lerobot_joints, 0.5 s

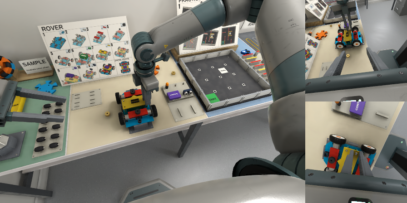R joints 103 28 -113 119 -89 69 170, 502 -99 86, 0 0 -100, -99 -15 0, 18. L joints 75 74 -79 124 -52 51 -58, 463 200 196, 0 -82 -57, -100 0 0, 70. Torso joints 657. Base. Camera 127 -19 589, 57 -17 -80, -27 -96 0
{"right_j1.pos": 103.1, "right_j2.pos": 28.3, "right_j3.pos": -113.5, "right_j4.pos": 119.3, "right_j5.pos": -88.5, "right_j6.pos": 69.2, "right_j7.pos": 169.8, "right_grip.pos": 14, "left_j1.pos": 75.0, "left_j2.pos": 74.3, "left_j3.pos": -79.4, "left_j4.pos": 123.5, "left_j5.pos": -51.7, "left_j6.pos": 51.2, "left_j7.pos": -57.8, "left_grip.pos": 55, "t1.pos": 657.2, "forward.pos": 0.0, "left.pos": 0.0, "turn_left.pos": 0.0}

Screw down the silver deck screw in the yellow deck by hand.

{"right_j1.pos": 103.0, "right_j2.pos": 28.5, "right_j3.pos": -113.2, "right_j4.pos": 119.2, "right_j5.pos": -88.3, "right_j6.pos": 69.5, "right_j7.pos": 158.4, "right_grip.pos": 14, "left_j1.pos": 75.0, "left_j2.pos": 74.2, "left_j3.pos": -79.4, "left_j4.pos": 123.5, "left_j5.pos": -51.7, "left_j6.pos": 51.2, "left_j7.pos": -57.8, "left_grip.pos": 55, "t1.pos": 657.2, "forward.pos": 0.0, "left.pos": 0.1, "turn_left.pos": 0.0}
